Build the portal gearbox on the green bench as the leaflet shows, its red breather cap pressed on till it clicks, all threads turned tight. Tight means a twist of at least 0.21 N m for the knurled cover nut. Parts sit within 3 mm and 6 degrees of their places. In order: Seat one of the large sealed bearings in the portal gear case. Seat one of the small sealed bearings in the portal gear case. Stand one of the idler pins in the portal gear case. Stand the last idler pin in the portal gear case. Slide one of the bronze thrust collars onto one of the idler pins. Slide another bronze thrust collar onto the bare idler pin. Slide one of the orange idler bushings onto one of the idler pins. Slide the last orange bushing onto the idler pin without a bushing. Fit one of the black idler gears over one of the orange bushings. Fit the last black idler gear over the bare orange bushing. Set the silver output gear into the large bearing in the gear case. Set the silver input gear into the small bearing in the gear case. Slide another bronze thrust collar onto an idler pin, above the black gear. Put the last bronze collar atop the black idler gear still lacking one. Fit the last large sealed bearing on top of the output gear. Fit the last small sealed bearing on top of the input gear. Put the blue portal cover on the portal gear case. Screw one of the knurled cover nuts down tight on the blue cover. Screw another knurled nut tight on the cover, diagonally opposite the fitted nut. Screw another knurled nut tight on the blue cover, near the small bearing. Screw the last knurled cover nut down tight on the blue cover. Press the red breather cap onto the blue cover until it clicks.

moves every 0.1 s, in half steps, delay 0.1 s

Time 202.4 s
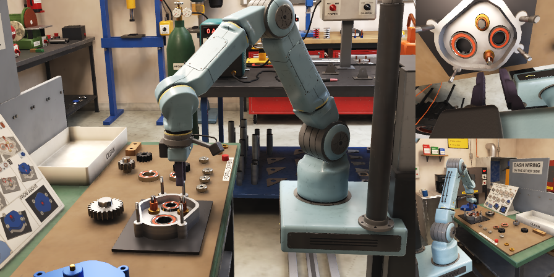C517 R482610522500600500512500599024e540522568

R500422500
R500424500
R500424500
R500424502
R500426504
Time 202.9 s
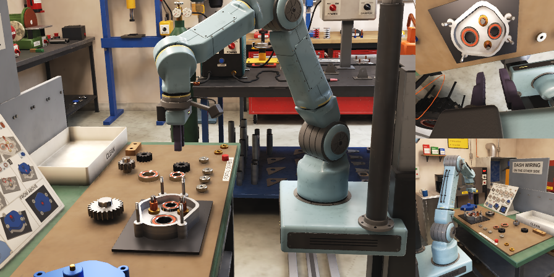C517 R482589522500600500512500599024e545519571

R501432512500498500500
R500460540500494500500
R499492570500488500539
R498524586500482500500
R498546592502478500500
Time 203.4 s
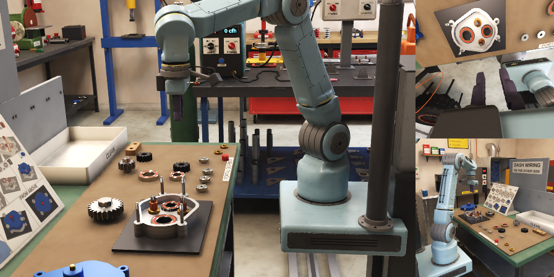C517 R482578533500600500505500600030e550516578

R499556596502476500500
R499554596500476500500
R499556596500476500500
R498554594500476500500
R499556596502476500500
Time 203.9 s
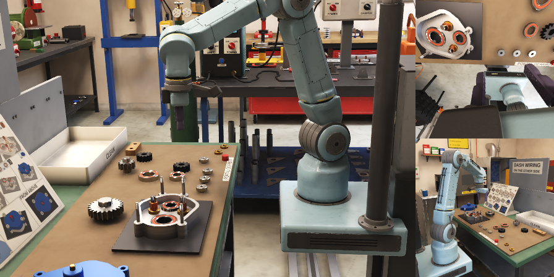C517 R481593560500600500482500598063e553514587

R499554596502476500500
R499556596500476500500
R499556596500478500500
R501556596502478500500
R498554594502476502500
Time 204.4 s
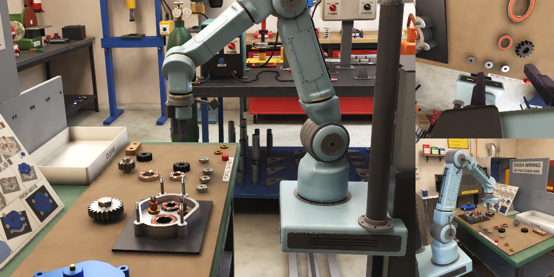C517 R481609586500600500461500592063e549514593

R498554592500478502500
R500554582500482500500
R500554552502490500500
R499554522
R498540504500500500500
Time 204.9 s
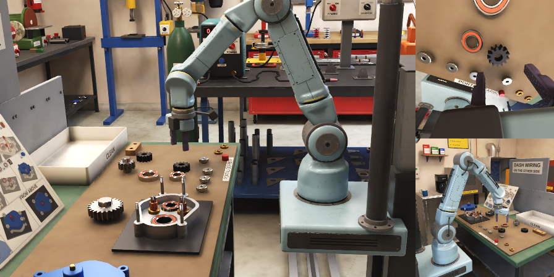C517 R481624606500600500447500584063e540518599

R500524502
hold
hold
hold
R498518496500510500500
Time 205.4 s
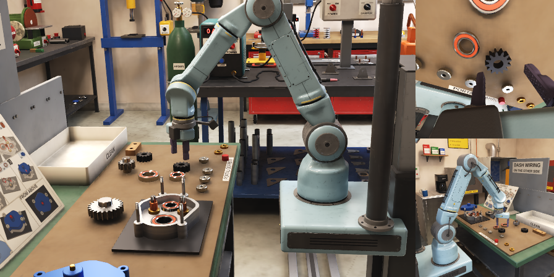C517 R481628606500600500447500585063e538519599

R496536494500520500500
R496540498500516500500
R500530502
R500518502
R498510502
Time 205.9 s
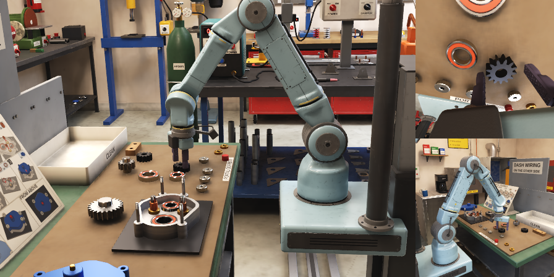C517 R480636606500600500455500590063e532522599

R498504502
hold
hold
R500500500500500500460
R500500500500500500460
R500500500500500500460
